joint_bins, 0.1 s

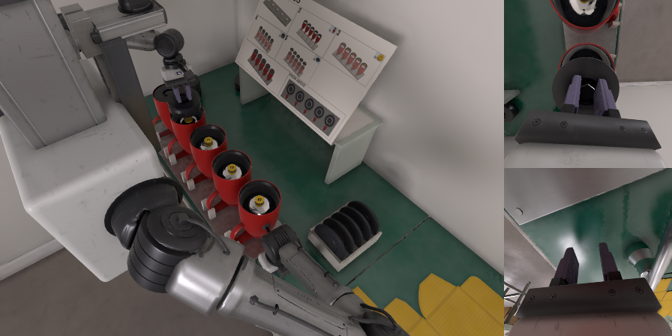R joints 58 56 -110 128 44 -68 3, 280 -240 801, 0 0 -100, 99 -15 0, 36. L joints 37 83 -44 130 96 -79 121, 338 348 1029, -6 -29 -96, -98 21 0, 25. Torso joints 392. Base. Camera 19 -471 1691, 38 50 -78, 80 -59 0

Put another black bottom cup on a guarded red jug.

128 128 128 128 128 128 128 98 127 125 127 130 125 128 132 1 128 128 128 128
